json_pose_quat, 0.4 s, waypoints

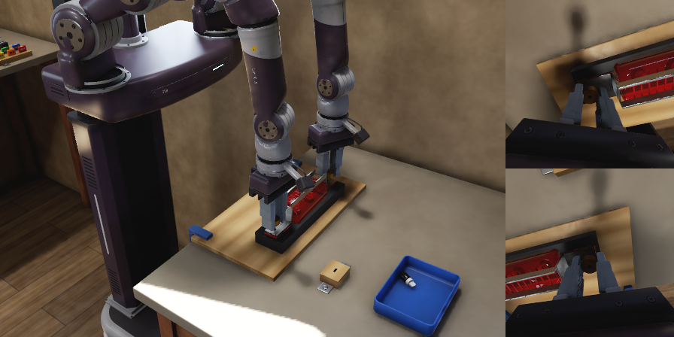R 412 -81 76, -1 0 -100, -7 -100 0, 24. L 410 145 74, -2 0 -100, -45 -89 1, 24. Base. Camera 903 -773 723, -52 67 -53, 80 60 -3
{"right": {"position": [0.412, -0.081, 0.076], "rotation": [0.000, 0.999, -0.034, -0.007], "gripper": 0.024}, "left": {"position": [0.410, 0.145, 0.074], "rotation": [0.003, 0.972, -0.234, -0.008], "gripper": 0.024}, "base": [0.000, 0.000, 0.000]}

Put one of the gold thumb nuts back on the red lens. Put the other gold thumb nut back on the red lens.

{"right": {"position": [0.412, -0.080, 0.069], "rotation": [-0.001, 1.000, -0.027, -0.006], "gripper": 0.014}, "left": {"position": [0.411, 0.145, 0.071], "gripper": 0.014}}
